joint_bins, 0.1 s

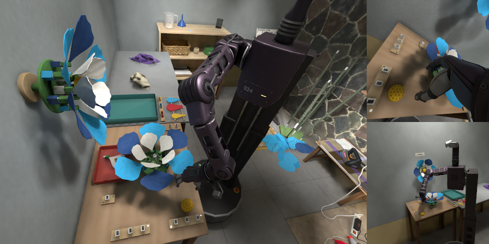R joints 88 -4 -140 85 -104 76 -18, 463 -38 168, 0 -2 -100, 43 -90 2, 64, tips 13 2 105, 20 78 105, 5 78 106, -8 34 55, -18 33 50. Torso joints 844. Base. Camera 742 70 809, -61 -37 -70, -60 80 10

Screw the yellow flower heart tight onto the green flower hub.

115 129 133 119 110 127 119 207 128 128 128 128 128 128 128 128 128 128 128 128 128 128 128 127 128 128 128
